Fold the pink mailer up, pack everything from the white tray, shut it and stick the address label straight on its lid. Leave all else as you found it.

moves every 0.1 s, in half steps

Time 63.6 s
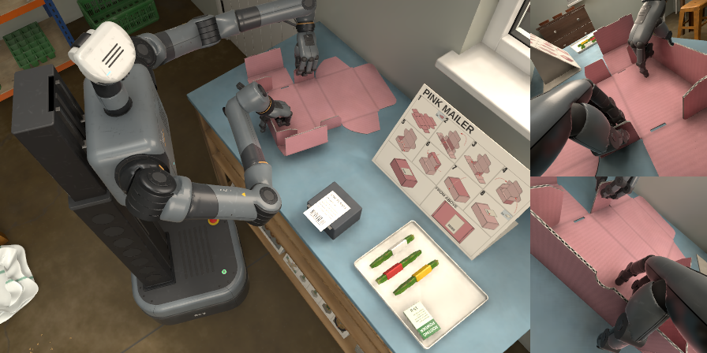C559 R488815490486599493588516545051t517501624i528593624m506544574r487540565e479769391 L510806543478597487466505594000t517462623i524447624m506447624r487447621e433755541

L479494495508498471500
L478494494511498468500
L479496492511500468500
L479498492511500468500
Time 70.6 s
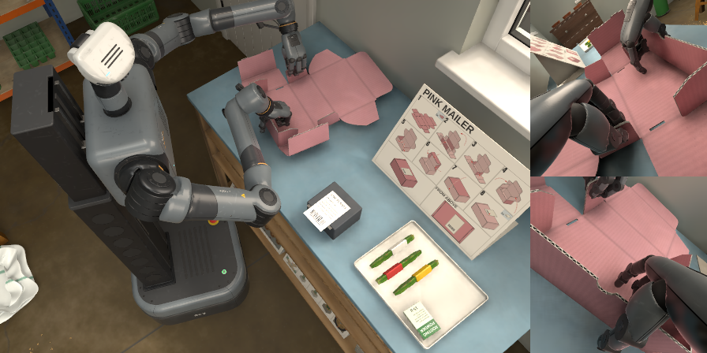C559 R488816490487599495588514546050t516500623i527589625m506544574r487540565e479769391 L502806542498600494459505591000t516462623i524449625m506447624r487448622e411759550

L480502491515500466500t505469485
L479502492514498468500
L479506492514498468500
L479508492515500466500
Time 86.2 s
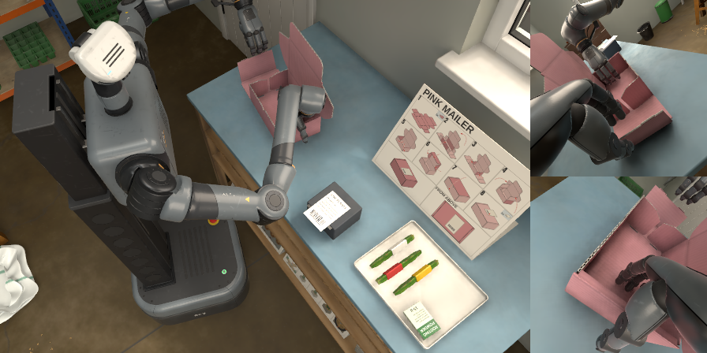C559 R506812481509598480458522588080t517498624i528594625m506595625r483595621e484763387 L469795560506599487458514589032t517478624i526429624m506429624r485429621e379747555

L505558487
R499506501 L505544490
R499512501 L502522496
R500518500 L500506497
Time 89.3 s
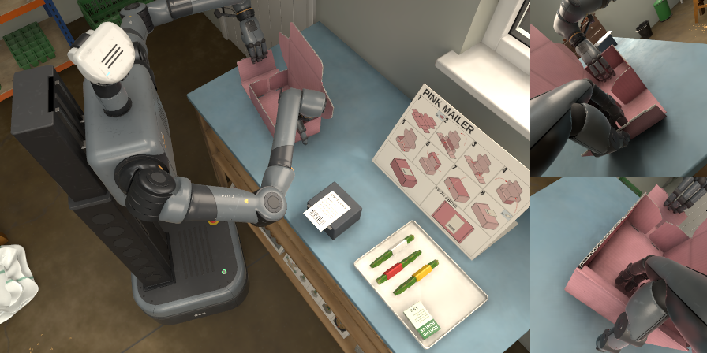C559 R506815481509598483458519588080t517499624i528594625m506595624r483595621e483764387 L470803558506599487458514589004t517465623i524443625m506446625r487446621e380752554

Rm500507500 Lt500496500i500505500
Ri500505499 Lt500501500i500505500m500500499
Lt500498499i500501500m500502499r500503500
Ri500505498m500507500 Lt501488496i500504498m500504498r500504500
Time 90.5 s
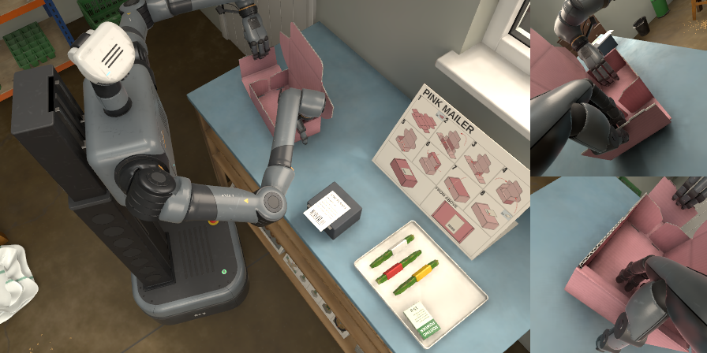C559 R506815481509598483458519589081t517498624i528598624m506594624r483595621e483764387 L473795553503600493458507590000t517462623i524448623m506448625r487448623e381748555

L524454455515500507500e510462510
Ri500497501 L528456448517500509500
Ri500496501m500510501 L531464440517498509500r501508496
L534472434515498507500
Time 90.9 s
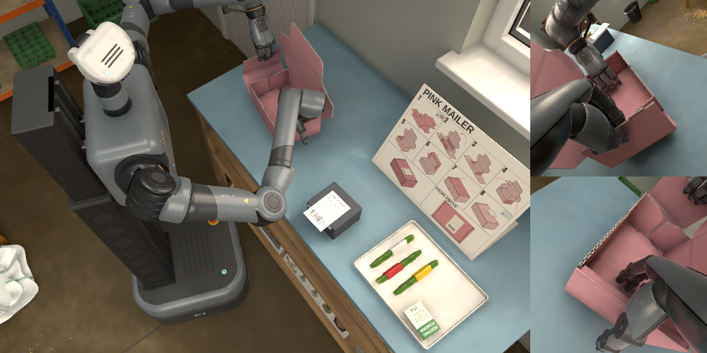C559 R506815481509598483458519589081t517498624i528598624m506594625r483595621e483764387 L478787543497600505458494590000t517462623i524448623m506448625r487448623e385741557

Ri500495501 L534482434514498506500
L533490436514498506500
Ri500495500m500511500 L531498440513498505500
L528506448508500503500
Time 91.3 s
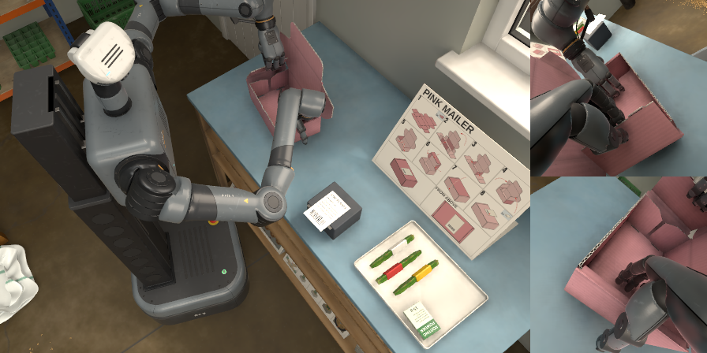C559 R506815481509598483458519589079t517498624i528594625m506594625r483595621e483764387 L485784528491598518458480589000t517462623i524447624m506447625r487447623e394741557

L519506468504500502500t504479491r501510495
Ri500500501m500511500
Ri500502500
Ri500503500 L503504503
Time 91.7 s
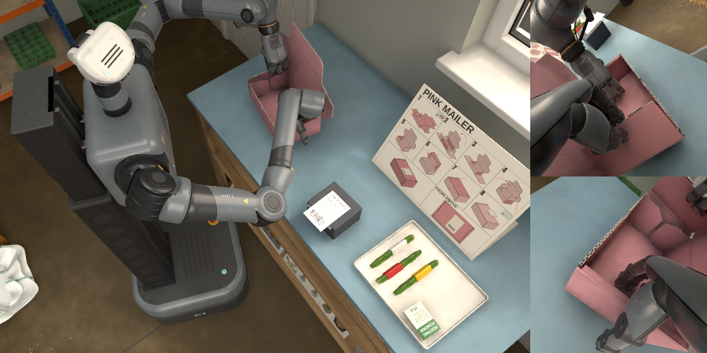C559 R506815481509598483458519589079t517498624i528592625m506595625r483595621e483764387 L486784525491598519459479589000t517461623i524447624m506447626r487446623e398743557

L503506503t503482493i499509496r501510496
Ri500504499 L498504518496500498500t501492497i500504498m500504498r500505498
L490500539494500497500t500501500i500499500m500499500r500499500
L483500558489500494500i500499500
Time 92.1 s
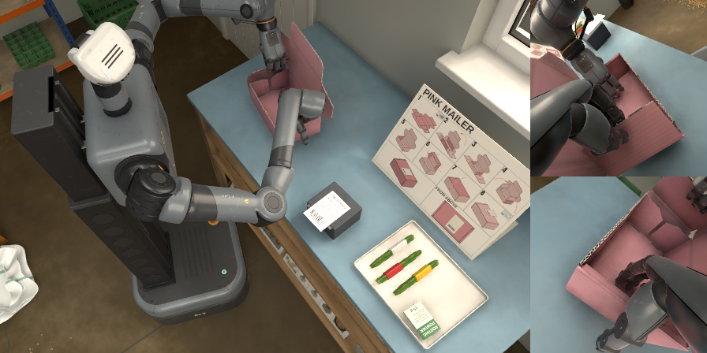C559 R506815481509598483458519589081t517498624i528595624m506595624r483595621e483764387 L484784530492598516459482589001t517463623i524445624m506446626r487445623e395742557

Ri500502500 L477504566485500493500t500501500i500498500m500498500r500498500
L474512571483500491500t500502500i500498500m500498500r500498499
L473520573482500492500t500504500i500496500m500496500r500496500
L476500562479500490500t500510500i501490500m500488499r499488499
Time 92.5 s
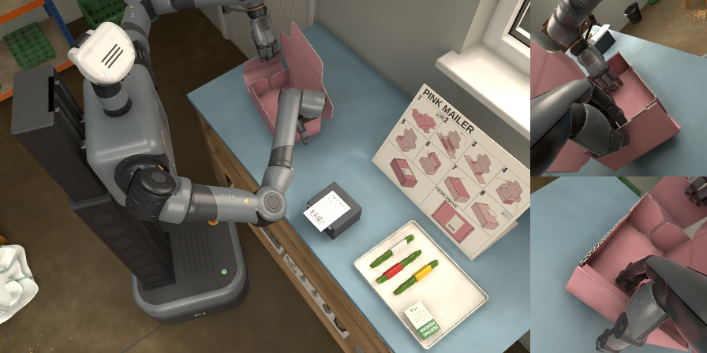C559 R506815481509598483458519589081t517498624i528596625m506595624r483595621e483764387 L478786544499600502458497591007t517466623i524442624m506443626r486442623e386741557

L485468548475500482500t500515500i501485500m500484499r499484499e469500496
L486464546474500478500t500518501i502482501r498482498
L484484553474502478500t500515501i501485501m500485500r499489499
L481512559471502478500t500509501r499491499
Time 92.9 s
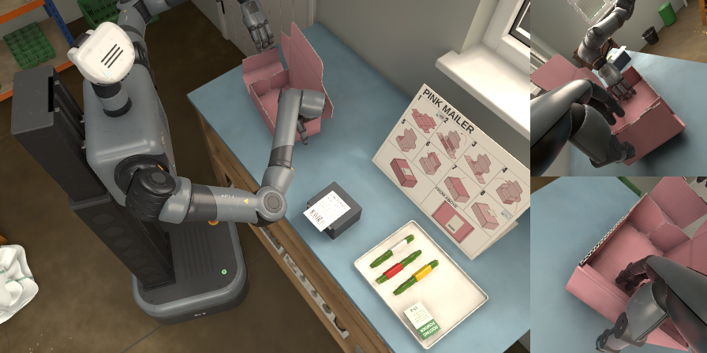C559 R506815481509598483458519589081t517498624i528596625m506596624r483595621e483764387 L475780552514598485460519590040t517483624i526425625m506427625r485425621e380744556

Ri500500499 L480534563469502479500t500504500
Ri500499500 L484564551472504479500i500498500
L495590530476504481500
Rm500510501 L506578500482504487500
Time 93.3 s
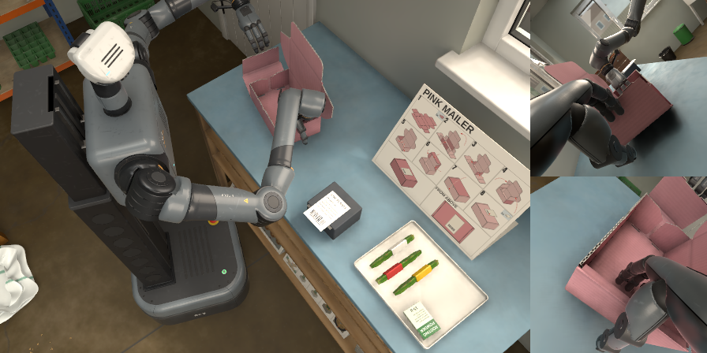C559 R506815481509598483458519589080t517498624i528595625m506595624r483595621e483764387 L472794562530588463469546583050t517487624i527420625m506420625r484420621e382757552

Rm500510501 L516540474486502491500e509528489
L522512460486502494500e504516493
L522502457486502494500
L527496453489502497500
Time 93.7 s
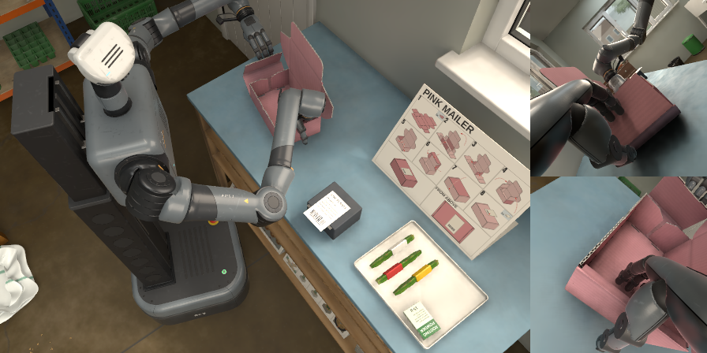C559 R506815481509598483458519589080t517498624i528595625m506595625r483595621e483764387 L477797552534582453473556578050t517487624i527420625m506420625r484420621e384763550

L530492444
L532498429496500498500
L531510416490500495500
L526512429494500497500e495518489
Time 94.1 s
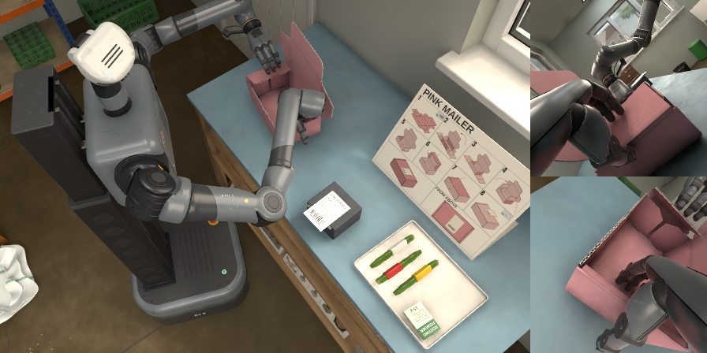C559 R506815481509598483458519589080t517498624i528595625m506595625r483595621e483764387 L483797536535579449474560576051t517488624i527420625m506420625r484420621e384768547

Rm500511500 L520506454506500503500t500499500
L513508473515498507500
L510520482522496509500
L509528489528494512500t500498500
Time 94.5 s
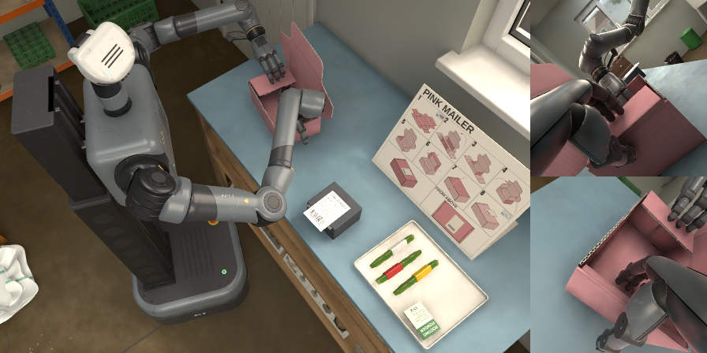C559 R506815481509598483458519589080t517498624i528595625m506595625r483595621e483764387 L486800530531587461469547583051t517487624i527420625m506420625r484420621e383766548

L507530490531494515500
L506522495524496511500
hold
hold
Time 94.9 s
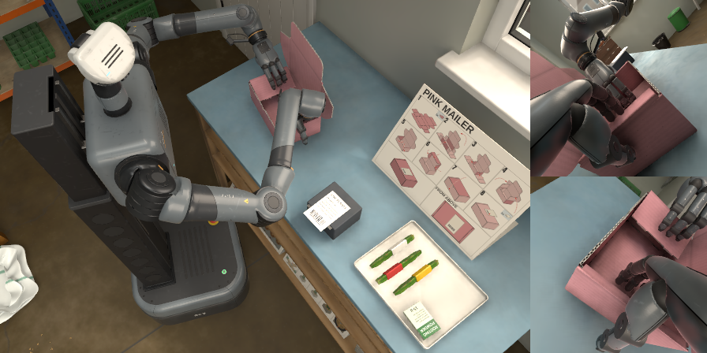C559 R506815481509598483458519589080t517498624i528595625m506595625r483595621e483764387 L486803530526593474465534587050t517487624i527420625m506420625r484420621e382762550

L501510501510500493500m500502500r500501500
L503518500523498486500m500506500r500505500
L501518501526496481500t501500500
L501514504525496479500m500506500r500505500e466488499
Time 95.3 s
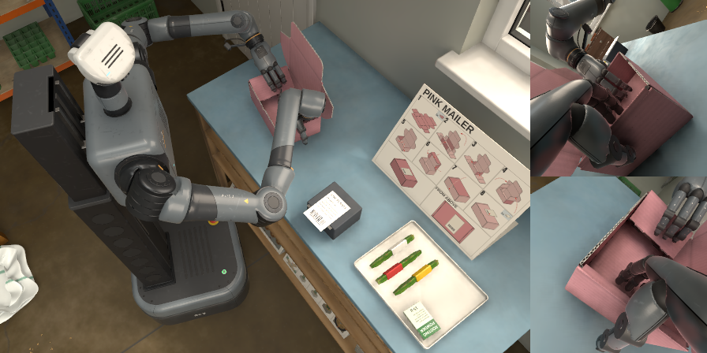C559 R506815481509598483458519589080t517498624i528595625m506595624r483595621e483764387 L487806530537592489466524591048t517487624i527420625m506424625r485424621e378761549

L501514507523496478500t500499500m500501500r500505500
L501516507522496477500t500493499i500505499m500503499
L503514509518496475500
L504510510515496478500t500493499m500503499r500502500
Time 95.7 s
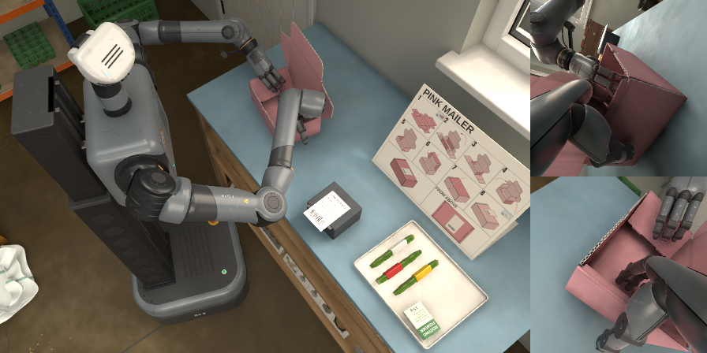C559 R506815481509598483458519589081t517498624i528595625m506595624r483595621e483764387 L487807532553585504467516593040t517481623i526421624m506427624r485428621e370761548

Ri500499501 L504510513507498487500t500496500i500505500m500503500r500502500
L504510513t500497500i500505500r500503500
L504510513t500497500i500506500m500503500
L503508509t500496500i499506500m500504500r500503500
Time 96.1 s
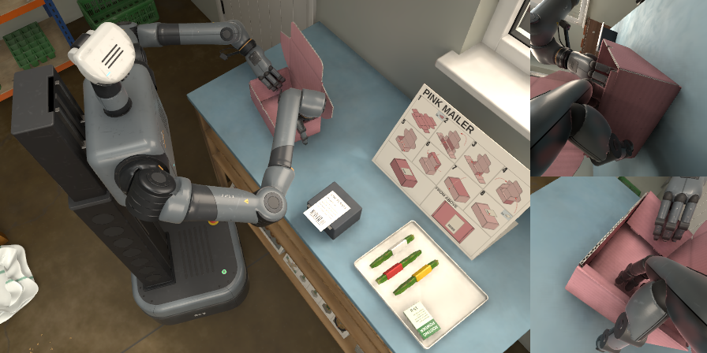C559 R506815481509598483458519589081t517498624i528595625m506596625r483595621e483764387 L488809534556583506468515593034t517477623i526424624m506429625r485431621e368762546

Ri500499500 L501512507t500494499i499506499m500504499
L500520506t500494499i499507499m500505499r500502500
Ri500498499 L500526506501500501500t500493499i499508499m500505499r500503500
L500528508t500494499m500505499
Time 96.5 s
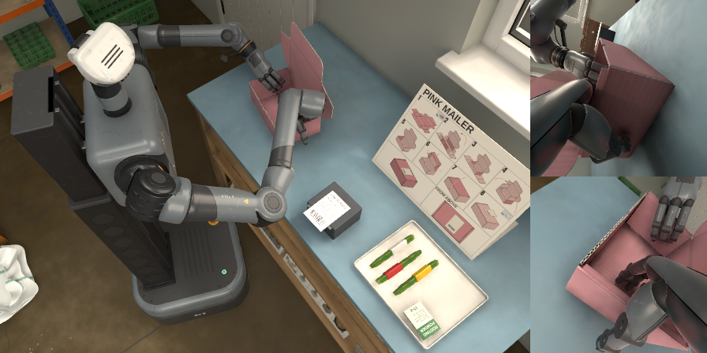C559 R506815481509598483458519589080t517498624i528594625m506596625r483595621e483764387 L488811534556583506468515594024t517470622i526428624m506431624r486434621e369763546

Rm500509501 L500528508t501495499i499507499m500505499
Ri500501500 L500526508t501494499i499508499m500506499
L498528507501498501500t501494498i499508499m500506499r500502500
L498532507503498503500t501492498m500506499
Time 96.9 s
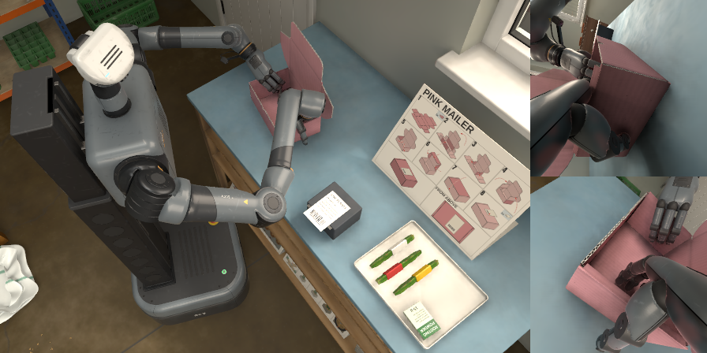C559 R506814481509598483458519589081t517498624i528594625m506597625r483595621e483764387 L488813534556583508466514593016t517467621i525433624m506435624r486436621e369764545

Rm500507500 L498534507504498504500t501491498i499507499m500506499
L498538507506496503500t502490498i499507499m500506499r500502499
L500540506506498500500t502489497i499507498m500506499
Rm500507500 L500540506503500500500t502488496i500506498m500505499
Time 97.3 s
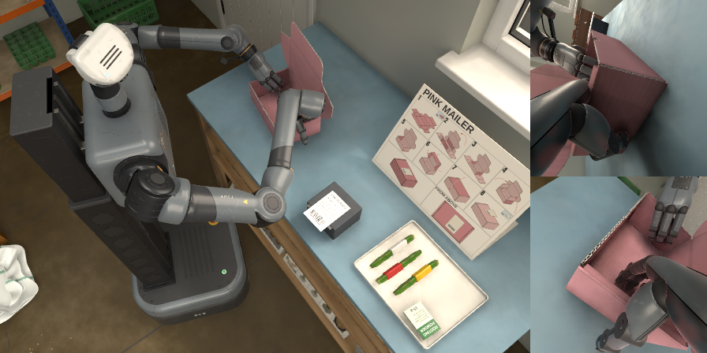C559 R506815481510598483459519589081t517498624i528594625m506597625r483595621e483764387 L487814534552584513463508592007t516465621i525441622m506441623r486438620e369762546

Rm500506500 Lt503487496i500505499m500505499
Lt503486496i500504499
Rm500506501 Lt504485495i500505499m500505499
Lt504483494i500506498r500501500
Ri500501500 L501536504t504482494i499507498m500506498
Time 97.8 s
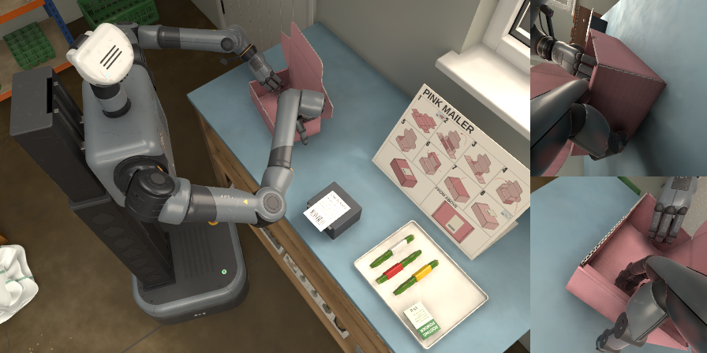C559 R506815481510598483459519589080t517498624i528594625m506596624r483595621e483764387 L487814534552584514462508592004t515463621i524443622m506442624r486438620e369762547

Rm500505501 L501540504500502497500t504487496i500504499m500505499
L501544504t503490497i500502500m500503499
L501546504500502497500t503493498i500501500
Lt503494499i500500501m500502499r500499501
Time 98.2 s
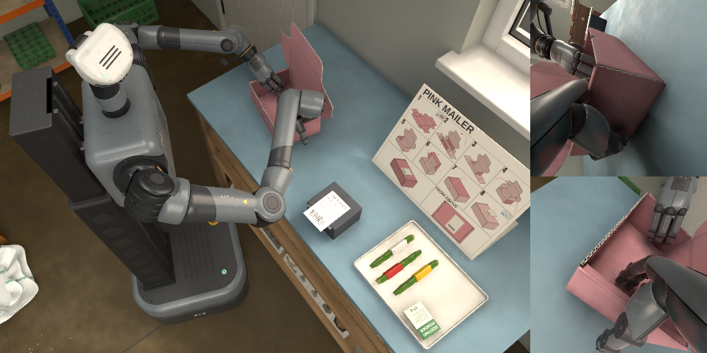C559 R506815481510598483459520589081t517498624i528595625m506596624r483595621e483764388 L487815534551585515461507592005t515464621i524442623m506442624r486439620e369762547

Rm500504501 L501546504t503495499
Lt502496499i500499500
Lt502496499
L500542506m500501500r500501500
Lt502496499i500499500
Rm500503501 Lm500502500
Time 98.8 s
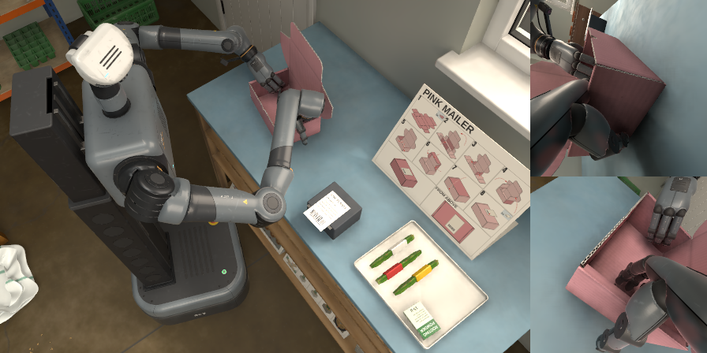C559 R506815481510598483459520589081t517498624i528595625m506596624r483595621e483765387 L487815534550585515461507592007t516466622i525441623m506443624r486438621e370762547

L500538506t501497500m500501500
L501514507500504494500t500499500
L503492509499506493500t500501500m500499500r500499500
Rm500503501 L504486507i500499500m500499500r500498500
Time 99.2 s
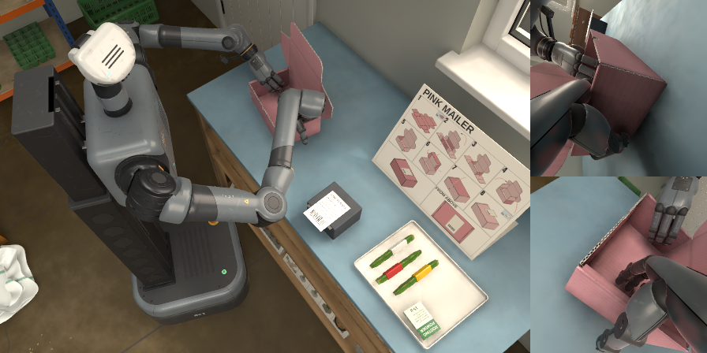C559 R506815481509598483458519589080t517498624i528594625m506595624r483595621e483765387 L487814534551585513463508593008t516466622i525441623m506442624r486439621e369762547

R500512497 L504482504499504493500t500502500i500498500m500498499r500497500
R503484497494502500500 L499458501494504503500t500503500i500497500m500498499r500496500e501478510
R504452496494506500500 L494430503490502512500t500507500i501494500m500493499r499494500
R503424497m500499500 L487418504487498518500t501513501i501487501m500485500r499489500
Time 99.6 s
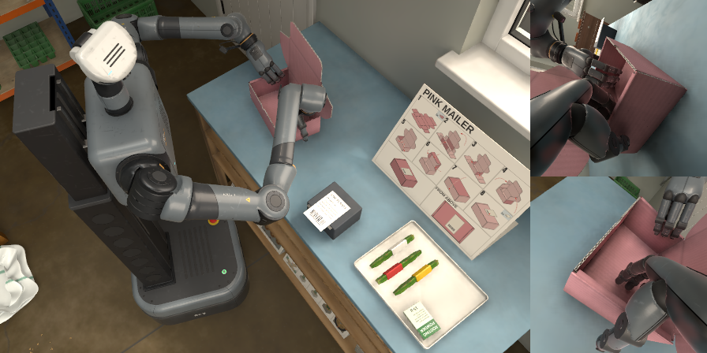C559 R507808481508598481460521589082t517498624i528595625m506598625r483595621e484763387 L487803536547588508464511593018t515471622i525436623m506436624r486433621e369757549

R500416494500502500500m500497499 L481420507487494521500
R498418483504506502500 L477432511487492521500
R501424469508512503500 L477442516487488524500
R500430456511518506500 L475448518487486524500t500502500i500499500
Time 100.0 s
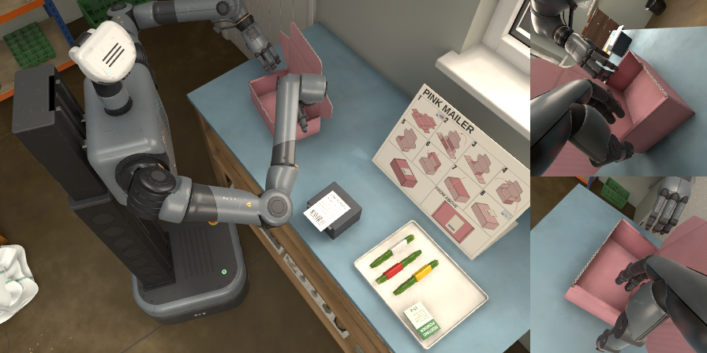C559 R507790476506599485466516593080t517498624i528595625m506595625r483595621e487758382 L481788538532595502455513588038t516480623i526426624m506425624r485425621e370750552

R500438450511518506500 L477454516490488521500
R499464467508512503500 L486474511494492514500i500499500e501474507
R499490490e502496484 L494492505e500486503
hold
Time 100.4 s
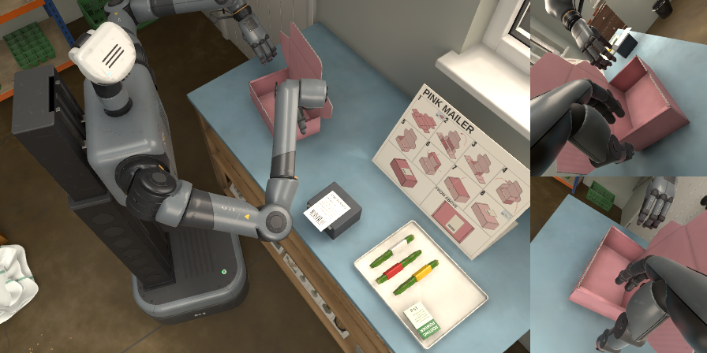C559 R506783471504599490473511596080t517498624i528595625m506595624r483595621e486759373 L478783540524597499449513585040t516481623i526425624m506425624r485425621e369745553

hold
hold
L500500497
R500500497 L500500497
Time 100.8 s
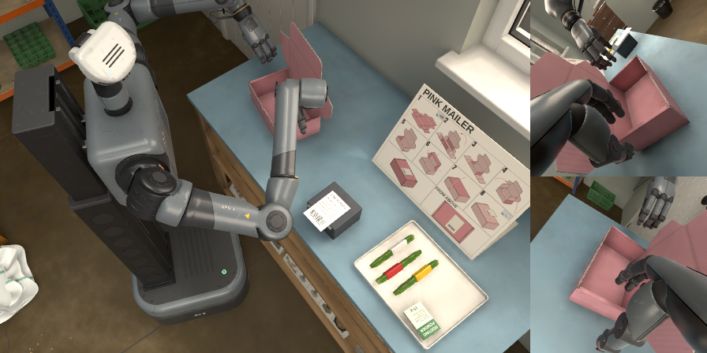C559 R506783471504599489473511596080t517498624i528595625m506595624r483595621e487758373 L478783540524597499449513585040t516481623i526425624m506425624r485425621e369745553

L499500496
hold
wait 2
Lt500501501i500498501m500500501
Lt500509501i501490502m500494501r501507498
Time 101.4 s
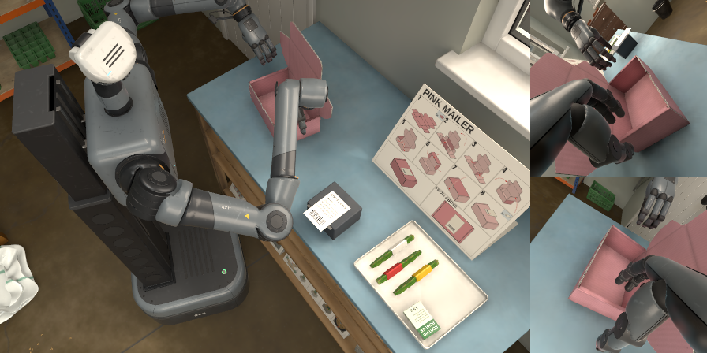C559 R506783470504599489473511596080t517498624i528595625m506595624r483595621e487758373 L478783539524597499450513585040t516482623i526425624m506424624r485425621e369745553

Lt500519501i502482502m500484502r502525484
Lt501527499i502474499m500474501r502534464
Lt501524497i502481498m500475499r501525456
Li501487497m500483498r500511466
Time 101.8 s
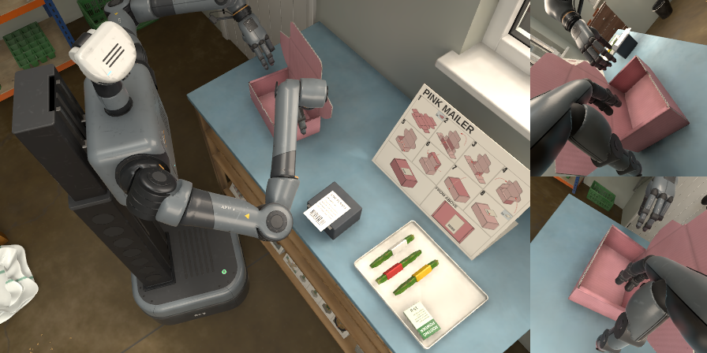C559 R506783471504599489473511596080t517498624i528595625m506595624r483595621e487758373 L478783539524597499450513585091t517508623i529399625m506401626r487458587e369745553

Lr500502480
Lr500500492
Lr500500495
Lr500500498
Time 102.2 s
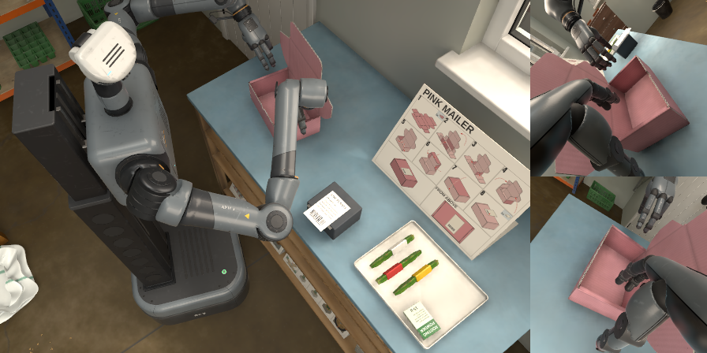C559 R506783471504599489473511596080t517498624i528595625m506595624r483595621e487758373 L478783539524597499450513585096t517513622i529394624m506393624r487460567e369745553

Rt500499500i500501500
Rt500496500i500504500m500503500r501489500
Rt500492499i501506500m500507500r503462487
Rt500491498i501507499m500510500r504449464
Rt500493498i501506499m500509500r503459450
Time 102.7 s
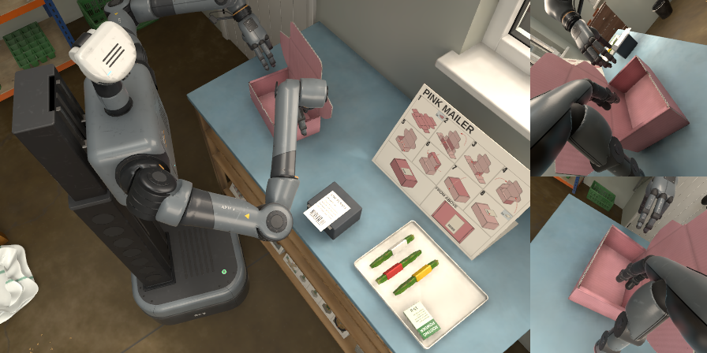C559 R506783471504599489473511596091t517493623i528600625m506600625r485570616e487758373 L478783539524597499450513585096t517513621i529394624m506393624r487460567e369745553

Ri501505499r501481463
hold
Rr500499493
Rr500500495
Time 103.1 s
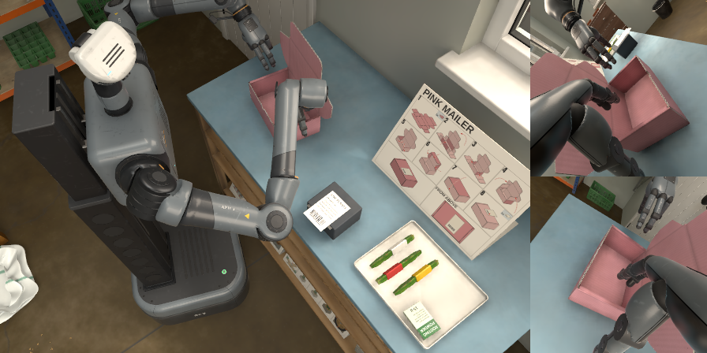C559 R506783471504599489473511596096t516488622i529606623m506607625r487539571e487758373 L478783539524597499450513585096t517513621i529394624m506393624r487460567e369745553

Rr500501496
hold
hold
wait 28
R506500480501526499500t500511502i500496501m500496500 L496494501499492499500t500488502i500504501m500505500
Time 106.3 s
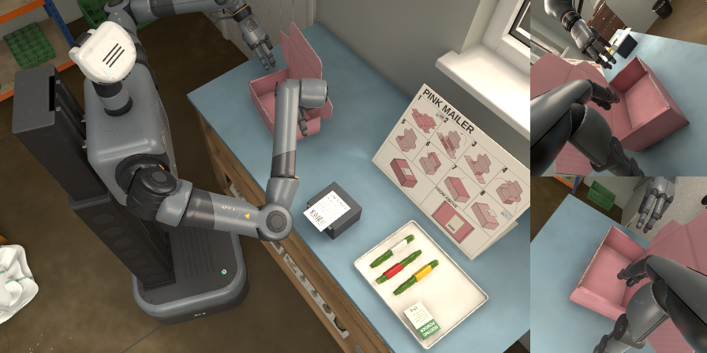C559 R506783471504599489473511596096t516488622i529606623m506607625r487540567e487758373 L478783539524597499450513585096t517513621i529394624m506393624r487460567e369745553

R511500462503550500500t500517502i499490501m500490500 L493490504497486500500t500483502i499510501m500511500
R510498455504558499500t500518502i499489501m500488500 L491486503497484500500t500482502i499511501m500512500
R510500455504560499500t500514500i499488500m500488500 L493486501497484500500t500486500i499512500m500512500
R512502458504560499500t500513500i499488500m500488500 L493488504497484500500t500487500i499511500m500512500
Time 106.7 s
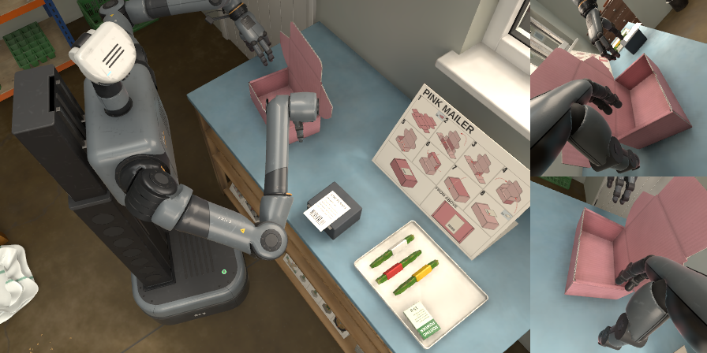C559 R508783463501600491508509599076t516504624i528596625m506596625r487540567e482762361 L476781540524597500441515580075t517496624i528405625m506404624r487460567e365746551

R512500458504558499500t500514500i499488500m500488500 L491488505497484500500t500490500i499511500m500512500
R511500456503558497500t500516500i499488500m500488500 L490488504497484500500t500490500i499512500m500512500
R511502456503558497500t500513500i499488500m500488500 L491488503499484499500i499511500m500512500
R511502456503558497500i499488500m500488500 L493488504499484499500t500497500i500505500m500505500
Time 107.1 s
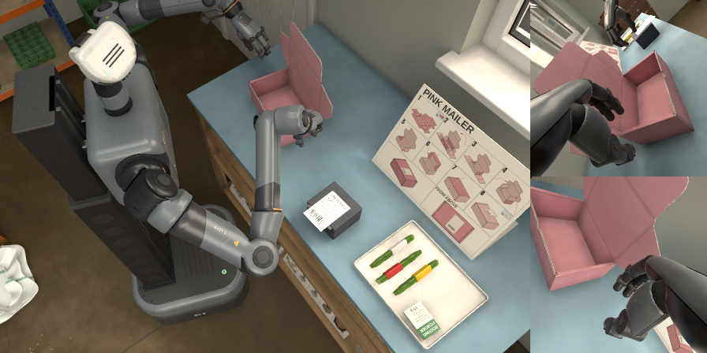C559 R511783453499600494551506586044t516521624i527581625m506582625r487540567e477766353 L475778541525597501432517571048t517484624i527419625m506418624r487460567e360746550

R512500458504560499500t500501500i499488500m500488500 L493488504497484500500t500498500i500505500m500505500
R514502457504560499500t500501500i500495500m500495500 L493488504497484500500t500499500i500502500m500501500
R517504451501558499500i500496500m500495500 L493488504497484500500t500495499i500504499m500503499r500500498e483490494
R523504443501558499500t501502499m500499499 L493488504497484500500t500501500i500501500m500501500r500499500e483490494
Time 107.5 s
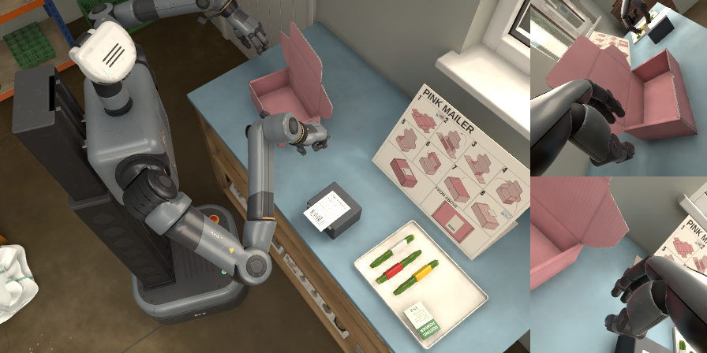C559 R515784442499600499587502550028t516525624i526569625m506570625r487540567e473770349 L473775542525597502423518561039t517481623i526425625m506424624r487460566e357746548

R533504436501560499500t501507498i500496499m500497499r500500497 L491488503499484499500t500497500i500503500m500502500r500500499e482502490
R549508421500558500500t501500500i500499500m500499500r500499500 L493488504499484499500t499501500i500500501r500500501
R563512407499556501500t500502500i500498500m500498500r500500499 L493488504497484500500
R571512397499556501500t500504499i500498499m500497499r500500497 L493486504497484500500i500499500
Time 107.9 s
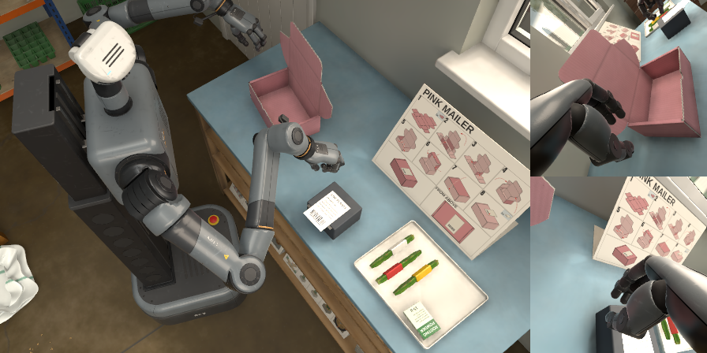C559 R523785428499600500599501513022t517529623i525566624m506568624r487540566e469771345 L471773543525597504417520552036t517479623i526427625m506426624r487460566e353746546

R572512396499556499500t499498500i500501500m500499500r500500501 L491488503497484500500t500501500
R572512396499556499500r500500502 L493488504499484501500
R571512397497556500500t500496501i500502501m500501501 L493488504499484501500
R572512399499556501500t500498501e507488496 L493488504497484500500
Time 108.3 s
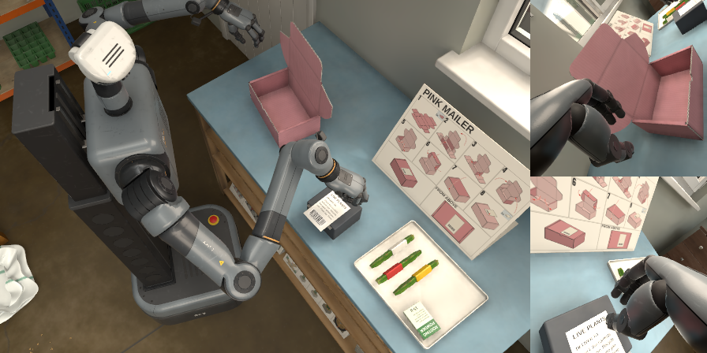C559 R539787405499600501595501470023t517528623i525567624m506567624r487540566e467771342 L470770544524597505411520540037t517480623i526426625m506426624r487460567e350746544

R574512397500556500500e513486499 L493488504499484499500
R574510397499556499500e517486506 L493488504499484499500
R571514400499554499500 L491488503497484500500
R562532414499546499500 L493488504497484500500
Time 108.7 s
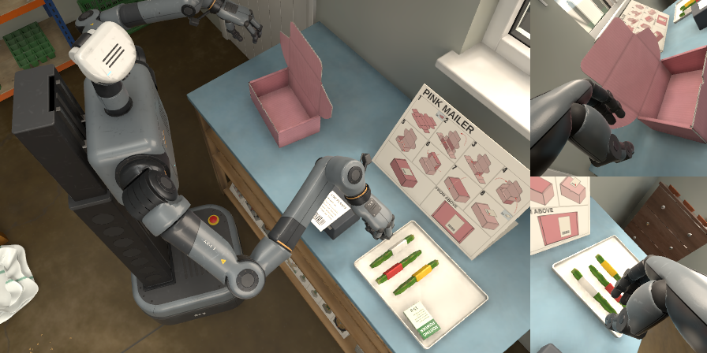C559 R556790380499600501571501429024t517526624i525567625m506567624r487540567e470768343 L468767545524597506406522527037t517480623i526426625m506426624r487460567e347747542

R549552432500538500500 L493490504497486500500
R528538460500522500500 L494494503497490500500
L499498501500496500500
hold
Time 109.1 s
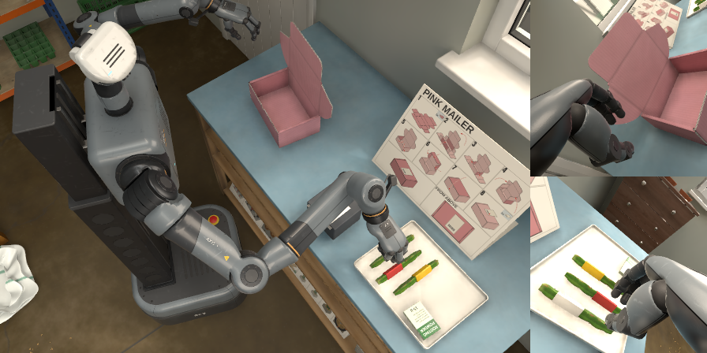C559 R563798370499600501557502418024t517526624i525567625m506567624r487540567e472768346 L467766546524597507405522520037t517480623i526426625m506426624r487460567e346747541

hold
hold
hold
hold
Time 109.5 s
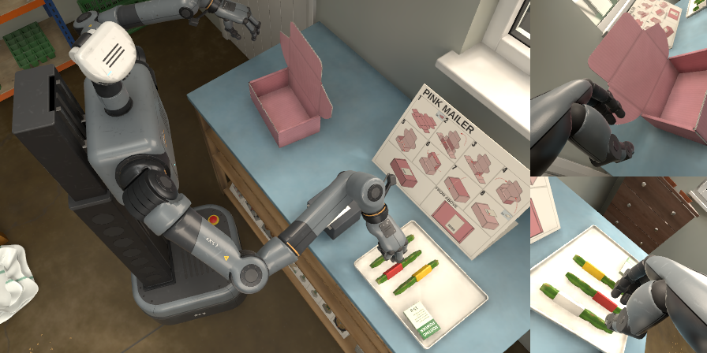C559 R563798370499600501557501418024t517526624i525567625m506567624r487540567e472768346 L467766546524597507405522520037t517480623i526426625m506426624r487460567e346747541

R500500503 L500500503
hold
R501500501 L500500500
hold
hold
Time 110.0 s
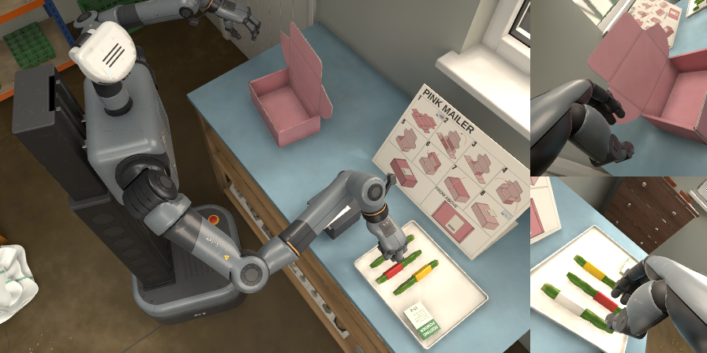C559 R563798371499600501557501418024t517526624i525567625m506567624r487540567e472768346 L467766546524597507405522520037t517480623i526426625m506426624r487460567e346747541

R504538502
R510574502500498500500
R507578502
R503558500499498499500e493510501
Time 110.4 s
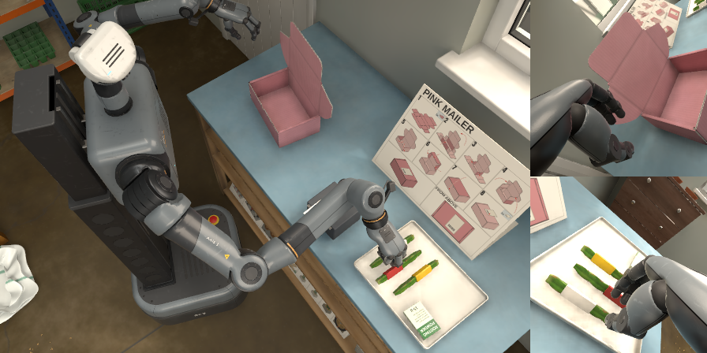C559 R565809371499600501558501418024t517526624i525567625m506567624r487540567e471771348 L467766546524597507405522520037t517480623i526426625m506426624r487460567e346747541

R499536499
R499520499
R500510500
R500504500
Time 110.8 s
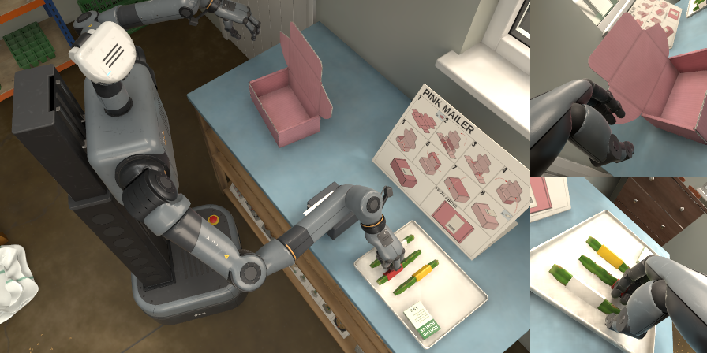C559 R565815371500600500558501419024t517526624i525567625m506567624r487540567e470772348 L467766546524597507405522520037t517480623i526426625m506426624r487460567e346747541

hold
hold
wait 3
R499498499
hold
